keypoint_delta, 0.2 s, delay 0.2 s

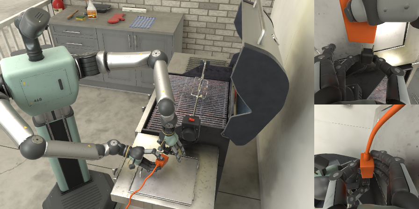R 6 972 810, 95 21 -21, -25 96 -16, 24, tips 0 -21 144, 23 18 146, 0 21 146, -23 20 146. L 49 981 896, 0 99 14, -85 -8 53, 21, tips 0 20 144, 23 -78 145, 0 -19 146, -23 -78 145. Camera 1056, 0 61 79, 100 1 0

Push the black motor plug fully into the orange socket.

R499501502497513495504484500t500520492i500491497m500481492r500486495 L505504490513500492488498507t500476488i500500500m500537479r500500500
